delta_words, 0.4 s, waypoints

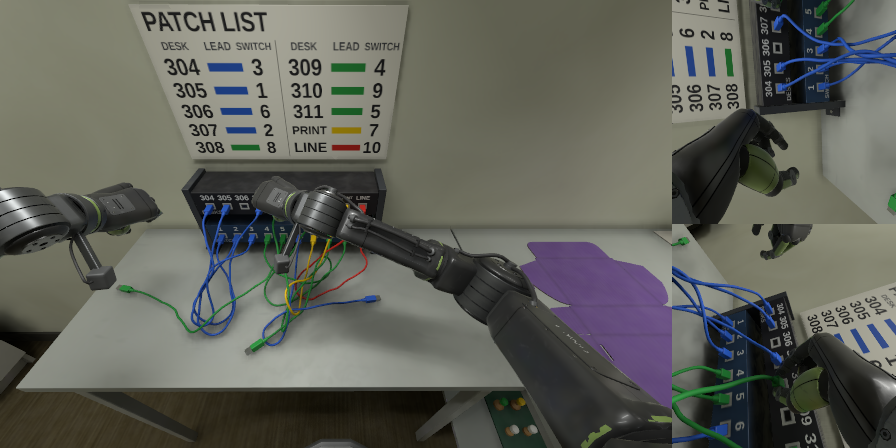R -140 366 458, -11 74 66, -87 -39 30, 2, tips 12 35 124, 20 57 125, 6 45 63, -10 43 56, -22 42 51. L -409 345 387, -55 71 44, -62 1 -78, 16, tips 15 -25 124, 15 -69 125, 6 -43 74, -10 -40 66, -22 -39 59. Base. Head 0 42. Camera 1350, 0 66 75, 100 0 0

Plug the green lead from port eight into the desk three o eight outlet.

R right 2 away 6 tipaway 0 close 1t504520493i500483493m500500500r500500500l500500500 L right 0 tipaway 0 close 1t500500500i500500500m500500500r500500500l500500500 B500500500
